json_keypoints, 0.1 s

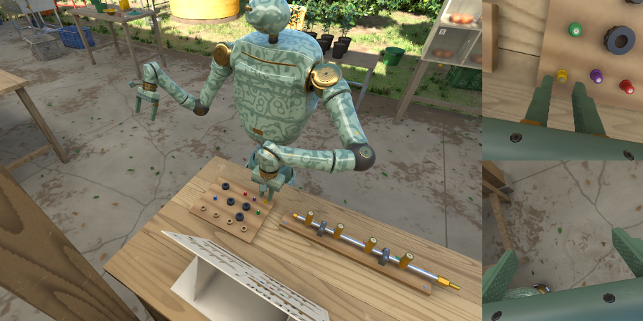R 409 -501 142, 48 0 -88, 0 -100 0, 110. L 419 222 53, 0 -1 -100, 11 -99 1, 24. Base. Camera 967 521 791, -59 -45 -67, -60 80 0
{"right": {"points": [351.4, -501.8, 247.6, 409.2, -436.4, 142.6, 409.1, -566.4, 142.2]}, "left": {"points": [418.6, 222.8, 173.0, 421.6, 200.2, 53.2, 416.5, 244.0, 52.9]}, "base": [0.0, 0.0, 0.000]}

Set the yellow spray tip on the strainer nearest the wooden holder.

{"right": {"points": [351.4, -501.7, 247.9, 409.2, -436.4, 142.9, 409.1, -566.4, 142.5]}, "left": {"points": [418.8, 223.8, 155.6, 422.0, 201.1, 35.8, 417.0, 244.9, 35.5]}, "base": [0.0, -0.1, 0.000]}
